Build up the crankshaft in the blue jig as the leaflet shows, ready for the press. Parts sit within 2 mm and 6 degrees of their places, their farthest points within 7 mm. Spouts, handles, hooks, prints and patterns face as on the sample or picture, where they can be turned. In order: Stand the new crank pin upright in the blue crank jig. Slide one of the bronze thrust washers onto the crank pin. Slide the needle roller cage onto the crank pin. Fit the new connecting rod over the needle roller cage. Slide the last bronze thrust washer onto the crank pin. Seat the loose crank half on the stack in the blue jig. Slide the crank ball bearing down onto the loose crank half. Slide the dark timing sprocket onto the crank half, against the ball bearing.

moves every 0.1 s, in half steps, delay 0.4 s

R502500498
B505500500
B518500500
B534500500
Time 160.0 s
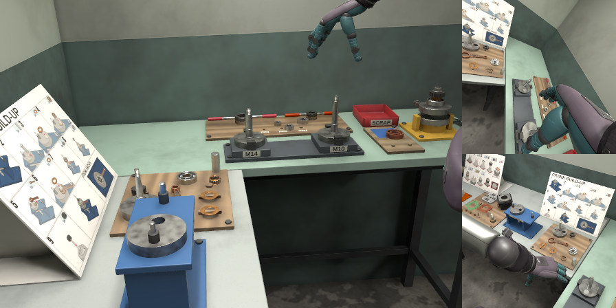C524 R562551517500600500415500553096t515488623i521606624m504606625r487607622l472604602e614459433

R494502506 B548500500
B554500500
B553500500
B543500500
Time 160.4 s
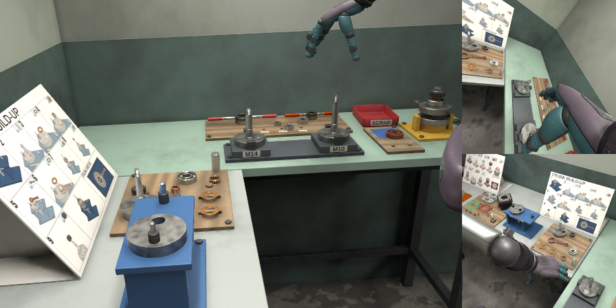C524 R559551519499600500415500553096t515488623i521606624m504606625r487607622l472604602e612459434

B527500500
hold
R508496494
hold
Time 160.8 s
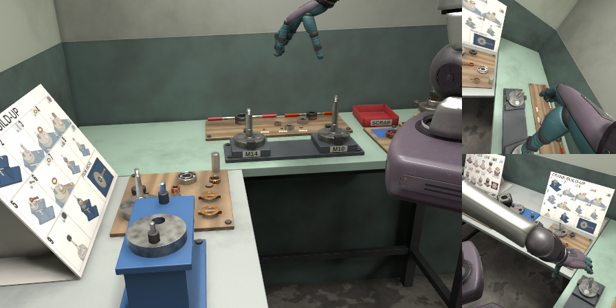C524 R539552531500600500415500553096t515488623i521606624m504606625r487607622l472604602e594459445

hold
hold
hold
hold
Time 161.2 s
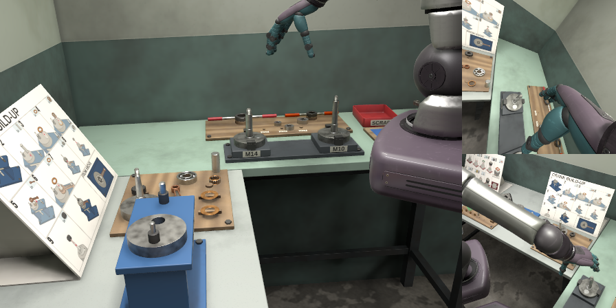C524 R537551533500600500415500553096t515488623i521606624m504606625r487607622l472604602e589459448

hold
hold
Rr500497501
Ri501500500m501500500r500476499l501488505
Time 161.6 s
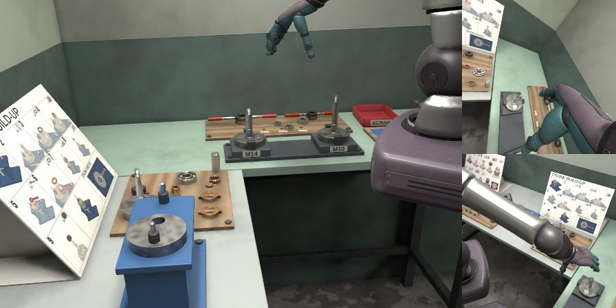C524 R536551533500600500415500553096t515488623i521606624m504606625r487607622l472604602e589459449

Ri502500500m502500500r501442481l505457504
Rr502440455l507437481
Ri502500500r502462451l505450456
Rr501489467l503477458
Rr501499488l501498477
Rl500502493
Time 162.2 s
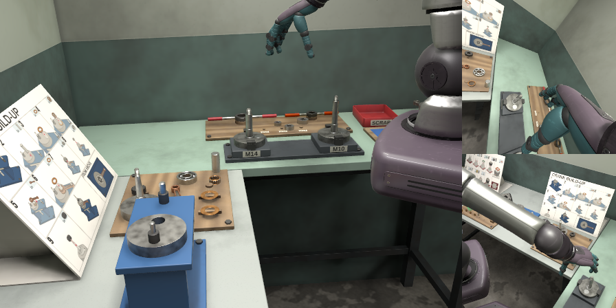C524 R536551533500600500415500553096t515488623i522605624m505606625r487578620l473588608e589459449

R498498498t500508501i500489501m500492500r500501495l500501495
R490498493500498500500t500512501i500485501m500488500
R477502489500492500500t500513501i500487500m500488500r500500497
R457520477500480500500t500512500i500489500m500488500
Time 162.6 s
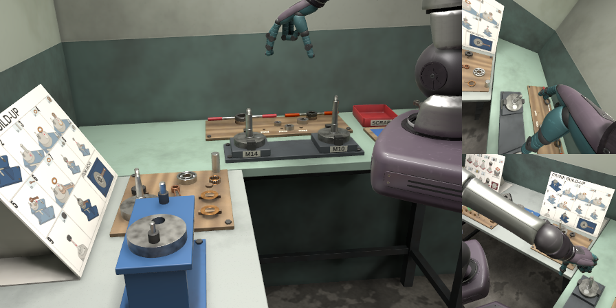C524 R536551533500600500415500553096t515488623i524605624m506606625r490540571l479538564e589459449

R438540468500468500500t500513500i500488500m500488500
R426558462500458500500t500513500i500488500m501488500
R420566461500454500500t500512500i500488500m501488500
R422572461500452500500t500511500i500488500m500488500
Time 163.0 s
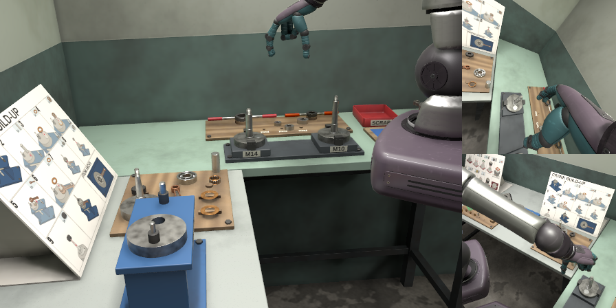C524 R535551533500600500415500552079t515499624i524591625m506595625r490540566l478539559e588459449

R422574461500452502500t500509500i500495500m500488500
R424576462500452502500t500509500i500495500m500495500
R424576462500452502500t500503500m500495500
R426576464500452502500t500503500
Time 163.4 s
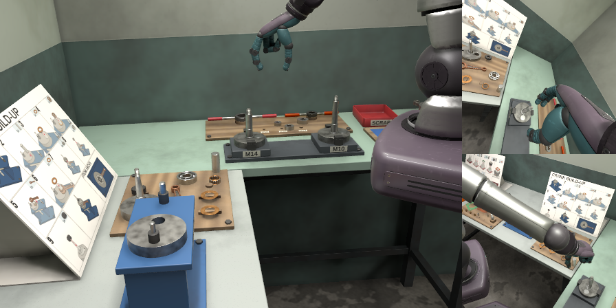C524 R523560527501600500405501533050t515514624i524577625m507581625r490540566l478539559e583460455

R426578464500452502500t500504499i500497499m500496499
R428578464500452502500t500501500i500499500m500499500
R430580464500452500500t500501500
R432582466502454500500
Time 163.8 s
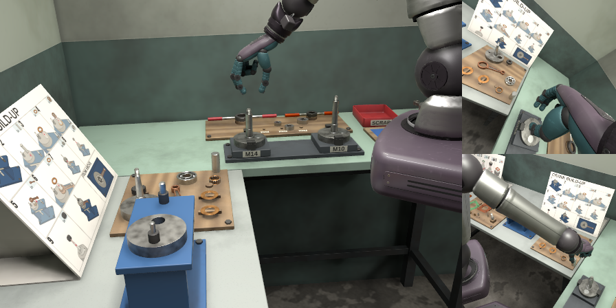C524 R509573520501600500400501504031t515524624i524569626m506571625r490540566l478539559e575465467

R436580468502456502500
R446574471500464502500
R461562480500472502500e454552533
R479546487
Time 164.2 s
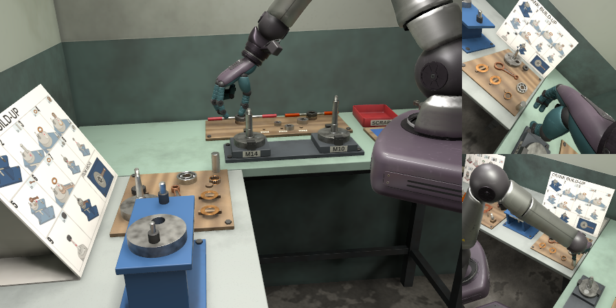C524 R497587514500600500403500475027t515526624i524567625m506568625r490540566l478539559e565473478

R490530493
R498516498
hold
R502500500500500500500
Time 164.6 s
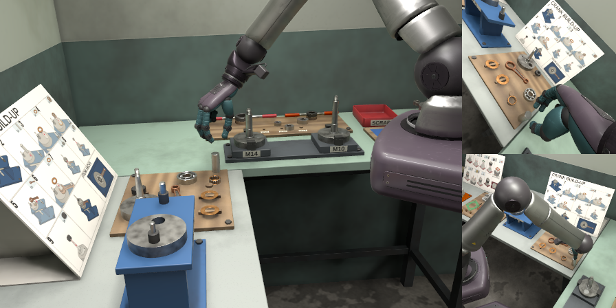C524 R486600509500600500411500454027t515526624i524567626m506568625r490540566l478539559e556484487

hold
hold
hold
hold
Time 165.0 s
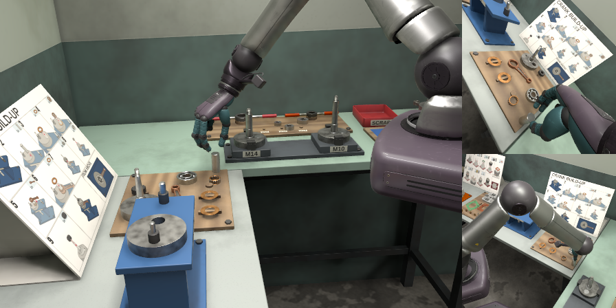C524 R485604508500600500413500451027t515526624i524567626m506568625r490540566l478539559e553487488

R504498500
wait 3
R504508498
R504518496
R504532496
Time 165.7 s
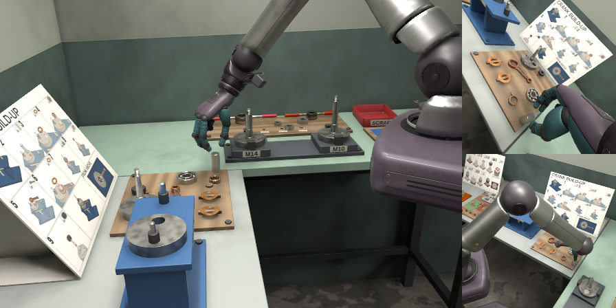C524 R485604508500600500413500451027t515526624i524567626m506568625r490540566l478539559e553487488

R504538498
R502534500
R502526500t500505500i500495500m500495500
R500514498
Ri500494500m500495500
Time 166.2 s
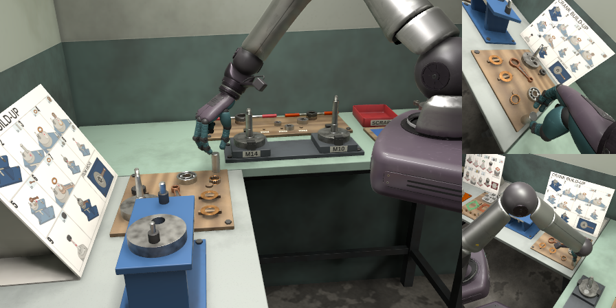C524 R486607508500600500413500451027t515526624i524567626m506568625r490540566l478539559e553488489

Rt500504500i500494500m500494500
Rt500499500i500494500m500499500
Rt500502499i499498499m500499499
Rt501507498i499498499m500498498r500500498l501500499
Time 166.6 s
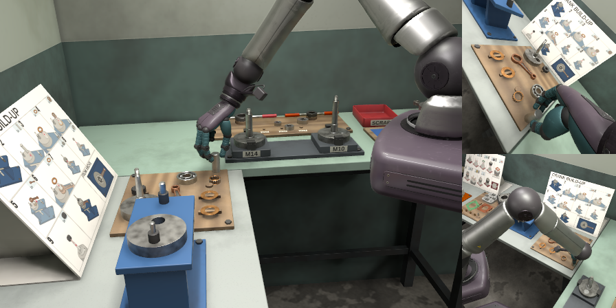C524 R486612508500600500413500451020t515529624i524564626m506564626r490540566l478539559e552491492

Rt501511497m500496498r500500497l501500497
R502496500t501508498m500497499
R502486500i499497499r500500497l501500497
R502472496r500500497
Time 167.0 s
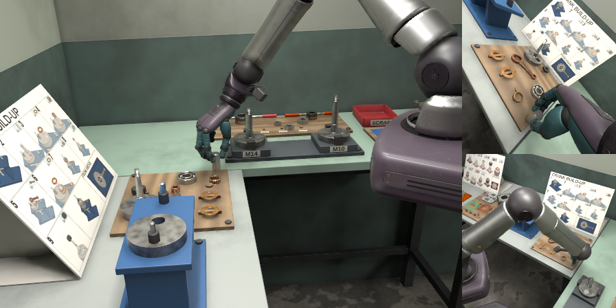C524 R486612508500600500413500451017t515529625i524559626m506562626r490540566l478539559e552491492

R499454482500498500500l500500498
R494444462500496500500r500500497l500501498
R488434431500492500500
R484432403500486500500t501508498i500496498m499495498r500501498l500501498
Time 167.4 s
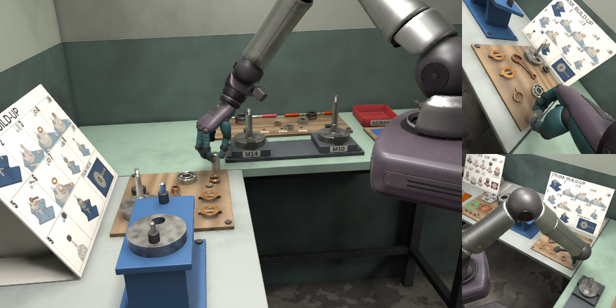C524 R486612508500600500413500451016t515531624i524561626m507562625r490540563l479539556e552491492

R483432385500482500500t501509498i500495498r500501498l500501498e504448428
R481434375500482500500
R479438373500482500500t501510498r500501498
R477440370500482500500l500501499
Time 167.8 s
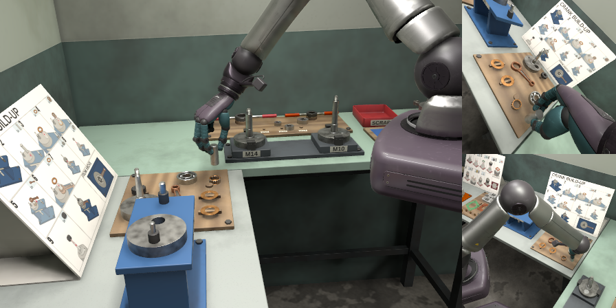C524 R485604503500600500414500450016t515531624i523561626m507562625r490540560l479540554e554485487

R477442370500480500500
R479444371498480500500r499501499
R479448371498482500500
R480450369498482500500
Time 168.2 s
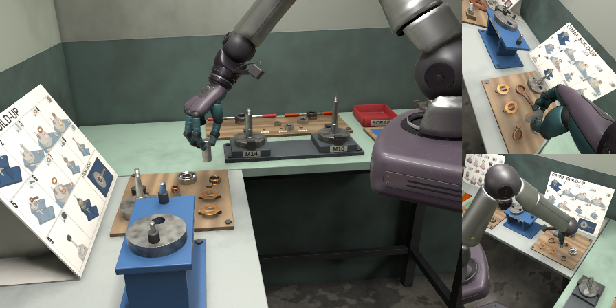C524 R482592482500600501419500441015t515531624i524560625m506562625r490541558l479541552e555476474

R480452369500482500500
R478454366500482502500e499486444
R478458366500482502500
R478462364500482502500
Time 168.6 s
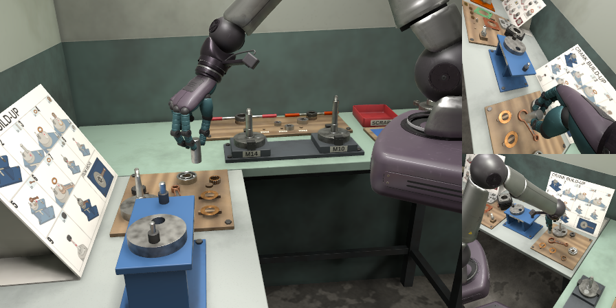C524 R478583460500600500427500432015t515531624i524560625m506562625r490542556l478542551e557471464

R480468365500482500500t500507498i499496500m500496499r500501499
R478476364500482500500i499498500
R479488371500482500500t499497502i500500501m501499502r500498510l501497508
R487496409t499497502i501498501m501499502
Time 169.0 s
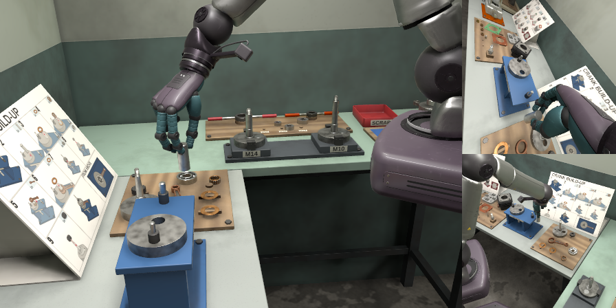C524 R474576437500600500434500425010t516535624i524558624m506560624r490542556l478542551e558468454

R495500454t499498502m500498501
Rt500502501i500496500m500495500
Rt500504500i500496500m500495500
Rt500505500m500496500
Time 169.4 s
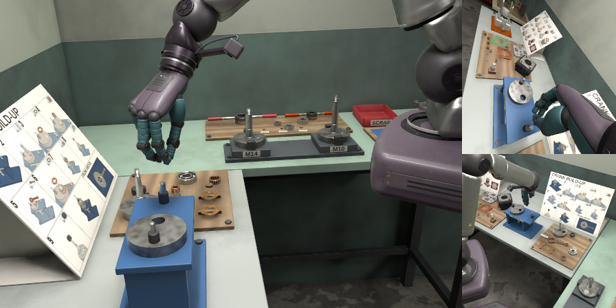C524 R470571413500600501443501418000t516541622i523555624m506556624r490542558l478541552e554469447

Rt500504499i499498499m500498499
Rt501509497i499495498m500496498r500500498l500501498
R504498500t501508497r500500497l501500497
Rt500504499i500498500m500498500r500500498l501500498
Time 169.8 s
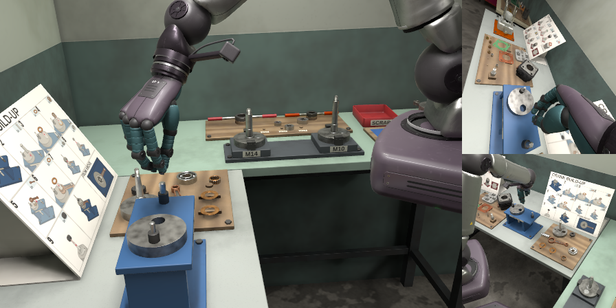C524 R469571407500600501445500416000t515540624i524552625m506552625r490540566l479539559e553469445

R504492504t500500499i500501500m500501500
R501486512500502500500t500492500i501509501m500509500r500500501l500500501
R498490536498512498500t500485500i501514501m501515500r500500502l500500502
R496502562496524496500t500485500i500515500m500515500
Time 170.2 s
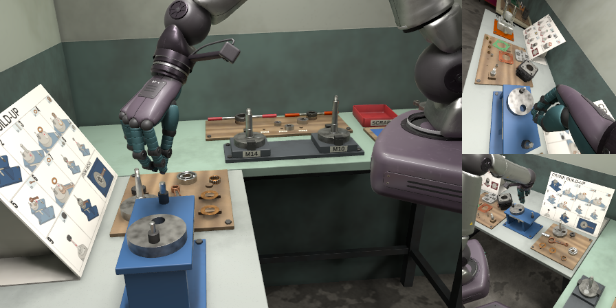C524 R469572407500600501445500417000t515543624i524550625m507551625r490540564l479539557e553469445

R495520584494534494500t500490500i499510499r500500502l500500502
R494536596492540492500
R494550598492542492500
R494558596490544493500
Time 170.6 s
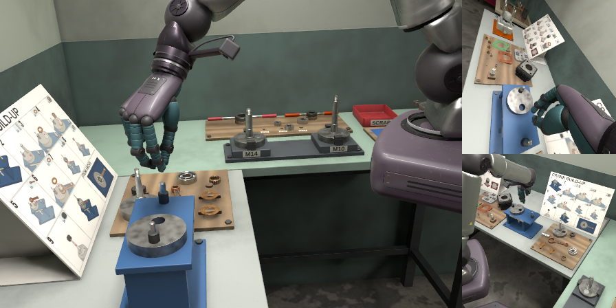C524 R469570409500600500444500417008t515536624i525558626m507559625r490540564l479539558e554469446

R495564590490544495500
R495568586490544495500
R495574580490542495500
R496580574490542495500
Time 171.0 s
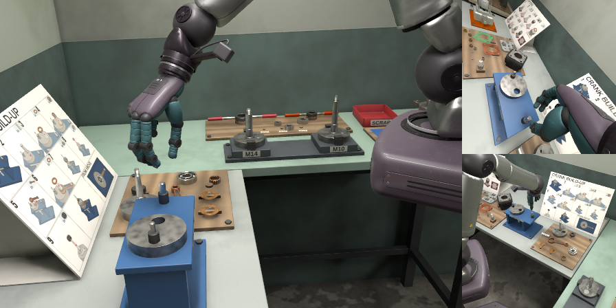C524 R467575424504600496427500432027t515526624i524567625m507568625r490540566l479539560e553470450

R498586564490542495500e467544558
R501590554490542497500e468552566
R502584538492536498500e474554571
R502574526494528500500e483558579
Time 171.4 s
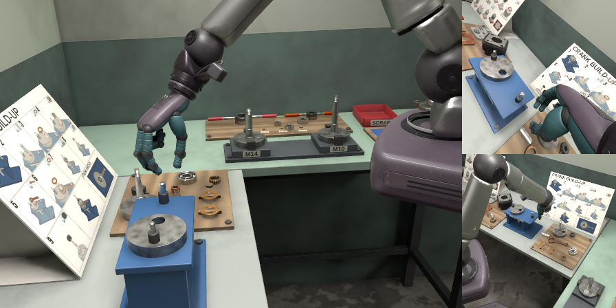C524 R466587439506599489412500453027t515526624i524568625m507568625r490540566l479539560e548474458

R501554514496518500500e490548568
R502536506
R502518500
R502508500
